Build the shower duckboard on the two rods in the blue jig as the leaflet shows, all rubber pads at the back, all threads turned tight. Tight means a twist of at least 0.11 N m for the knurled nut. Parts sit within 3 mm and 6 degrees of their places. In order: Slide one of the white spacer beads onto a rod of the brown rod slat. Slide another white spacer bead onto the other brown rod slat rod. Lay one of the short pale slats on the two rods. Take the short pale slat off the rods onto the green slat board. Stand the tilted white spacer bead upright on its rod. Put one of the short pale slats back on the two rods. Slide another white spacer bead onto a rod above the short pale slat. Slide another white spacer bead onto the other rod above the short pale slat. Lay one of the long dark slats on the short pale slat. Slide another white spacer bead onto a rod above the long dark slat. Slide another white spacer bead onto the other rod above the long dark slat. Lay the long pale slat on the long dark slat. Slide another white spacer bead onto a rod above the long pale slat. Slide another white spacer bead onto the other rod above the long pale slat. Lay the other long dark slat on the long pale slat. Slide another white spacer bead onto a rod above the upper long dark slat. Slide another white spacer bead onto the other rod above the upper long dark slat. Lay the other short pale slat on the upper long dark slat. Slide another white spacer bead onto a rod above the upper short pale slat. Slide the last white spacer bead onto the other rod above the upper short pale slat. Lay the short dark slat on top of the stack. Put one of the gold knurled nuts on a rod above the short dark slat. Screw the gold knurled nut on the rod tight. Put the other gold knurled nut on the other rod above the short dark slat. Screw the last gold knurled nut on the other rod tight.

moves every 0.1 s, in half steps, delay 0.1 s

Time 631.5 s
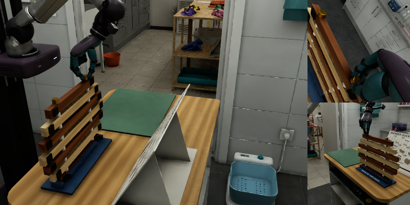C526 R443598504500600499404500473008t516534624i524559626m505557625r490543556l478542551e425529590

hold
R496498501502500499500
Rt501509497
R498498501t501511496i498490497m500496498
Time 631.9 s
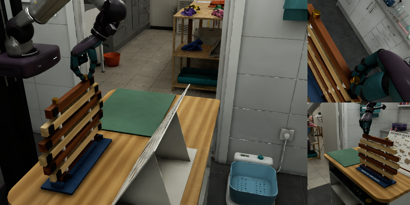C526 R442598504500600500403500475009t516534624i524559626m506557625r490543556l478542551e425529589

Rt501508498i499493498m500497499
Rt500502500i500498500m500499500
Rt500498500i500501500m500501500
Rt500496500i499504500m500504500
R498500501t500495500i500506500m500507500r500500501
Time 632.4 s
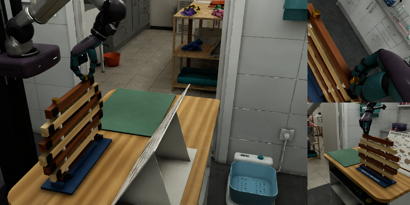C526 R443598504500600500403500475015t516531624i524562626m506560625r490543556l478542551e425529589

Rt500492500i500510499m500512500r500497503l500499501
Rt500495500i500507499m500509500r500498506l501498505
Rt499497500i500503499m500504500r500499504l500498504
Rr500500503l501498504
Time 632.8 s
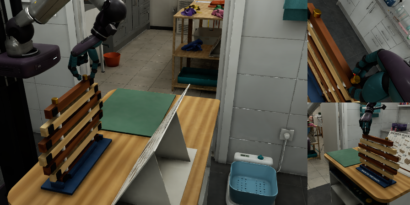C526 R443598504500600500403500475029t516525624i524569625m506570626r490540561l478540554e425529589

Ri500499500r500500502l500499505
R498496501500496500500
R498484501500484500500r500500502
R496476501500462500500r500500502
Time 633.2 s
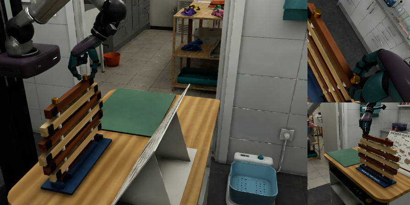C526 R443597504500600500405500469028t515525624i524569625m506569626r490540563l478539559e425528590

R494478500500430500500r500500502
R496488501500402500500r500500502
R496496501500384500500r500500502
R496500501500378500500
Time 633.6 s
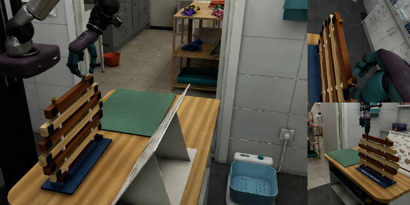C526 R442595504500600501439501421028t515525624i524568625m506569626r490540566l478539559e415517598

R496500501499376498500
R496500501499378498500
R498500501499384498500
R497500499499392498500
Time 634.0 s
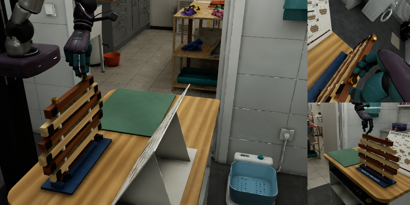C526 R442595504499600501510501400028t515525624i524568625m506569626r490540566l478539559e395503597

R497498499499404498500
R496496500499418498500
R496496500499428498500
R497496499499432498500
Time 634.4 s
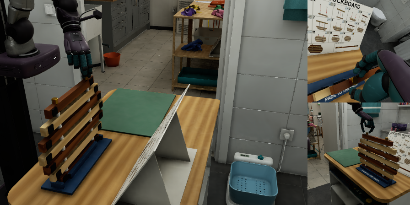C526 R442595504499600501553502415028t515525624i524568625m506569626r490540566l478539559e379497585

R497498499499432498500
R497496499499430498500
R497496499501428497500
R499496498501420497500
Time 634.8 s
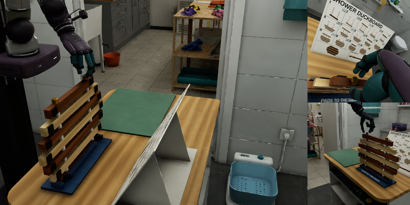C526 R441595504498600500584502445028t515525624i524568625m506569626r490540566l478539559e371497576

R501498497503406497500
R501498497502392495500
R499498498503384497500
R499496498503380497500
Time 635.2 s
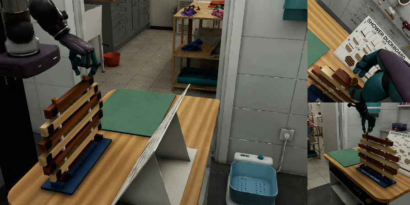C526 R442595504499600499600501506028t515525624i524568625m506569626r490540566l478539559e368502561

R499498498501378497500
R499498498502376499500
R497500499502376499500
R498500501503378501500
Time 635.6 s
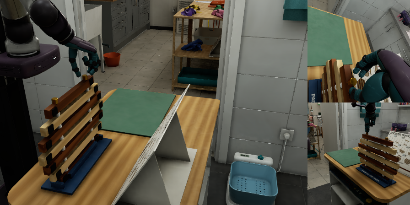C526 R442595503500600499567501574028t515525624i524568625m506569626r490540566l478539559e372513544

R498500501503378501500
R501500502503390501500
R499506503503416501500
R499512503501446502500
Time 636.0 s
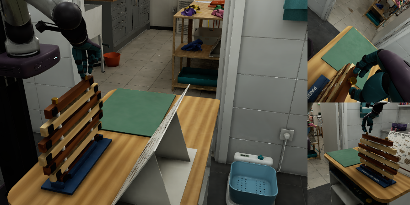C526 R443596503501600500501500600028t515525624i524568625m506569626r490540566l478539559e382525535

R496516501
R499514503501490502500
hold
hold
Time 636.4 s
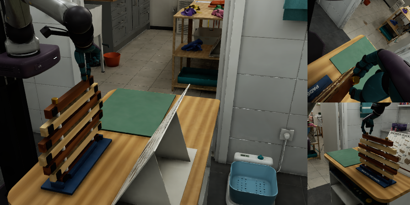C526 R442598503500600500494500600028t515525624i524568625m506569626r490540566l478539559e385527534

R498500501
Rt500505500i500495500m500494500
hold
Rt500505500i500495500m500494500
R497498503t500504500i500495500m500494500
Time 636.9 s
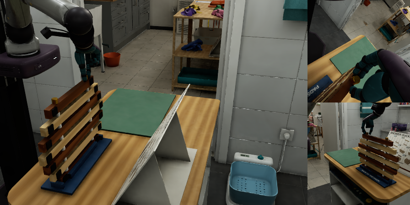C526 R442598503500600500494500600019t515530624i524564625m506563626r490540566l478539559e385527533

Rt500504500i500495500m500494500
Rt500504500i500495500m500495500
Rt500504500i500499500m500499499
Rt500501500i499498500m500498499
